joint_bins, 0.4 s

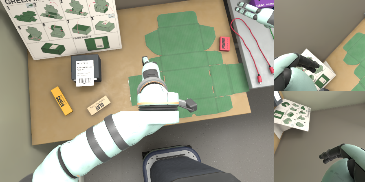R joints 63 44 -17 82 87 -71 -25, 667 -202 1188, 65 2 -76, 36 87 33, 81, tips 13 -10 103, 18 89 104, 3 90 105. L joints 111 67 -75 110 113 -98 99, 494 145 1225, 0 0 -100, -100 0 0, 81, tips 13 10 103, 18 -89 104, 3 -90 105. Torso joints 293. Base. Camera 354 203 1810, 20 -3 -98, -15 -99 0

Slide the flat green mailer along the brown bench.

105 116 171 118 220 23 157 255 128 128 128 128 128 128 128 128 128 128 128 128 128 128 128 128 255 128 128 128 128 128 128 128 128 128 128 128 128 128
